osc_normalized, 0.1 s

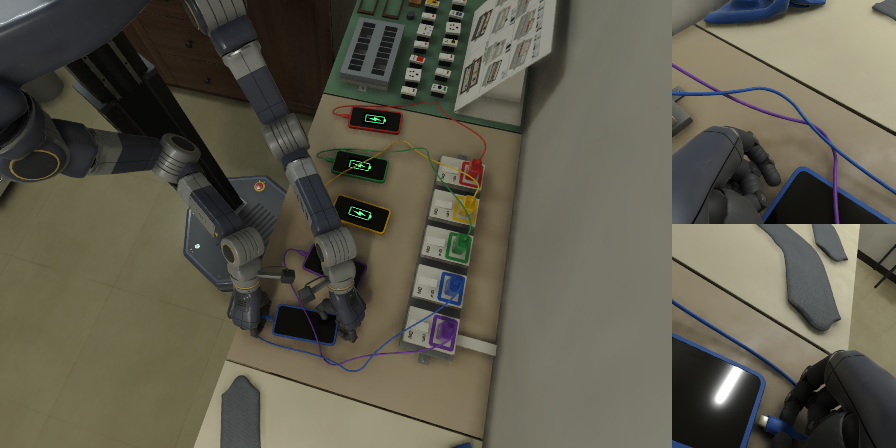R 477 -170 -4, 12 7 -99, 41 -91 -1, 1, tips 18 34 106, 19 55 107, 6 46 63, -10 43 55, -22 42 50. L 613 -77 21, -19 -44 -88, -98 7 18, 21, tips 17 -21 107, 17 -72 107, 6 -44 74, -10 -40 66, -22 -39 59. Base. Camera 708 -115 920, -26 25 -93, 75 66 -4

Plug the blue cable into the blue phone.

[0.000, 0.000, 0.000, 0.000, 0.000, 0.000, 1.00, 0.000, 0.000, 0.000, 0.000, 0.000, 0.000, 0.000, 0.000, 0.000, 0.000, 0.000, 0.000, 0.000, 0.000, 0.000, -0.005, 0.000, -0.037, 0.012, -0.002, 0.033, 0.54, 0.000, 0.000, 0.000, 0.000, 0.000, 0.000, 0.000, 0.000, 0.000, 0.000, 0.000, 0.000, 0.000, 0.000, 0.000, 0.000, 0.000, 0.000]
